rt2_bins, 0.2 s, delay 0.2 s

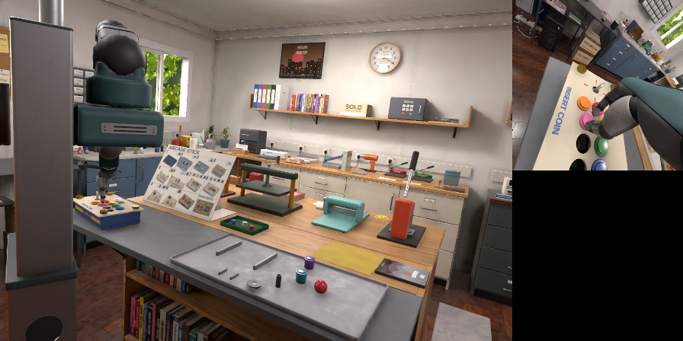R 125 493 87, 0 0 -100, 16 99 0, 4, tips 15 32 124, 16 60 125, 6 43 74. Base. Camera -138 -836 452, 58 80 -16, 82 -57 9

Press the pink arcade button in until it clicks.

0 128 127 122 128 128 128 244 128 128 128 128 128 128 128 127 128 128 128 128
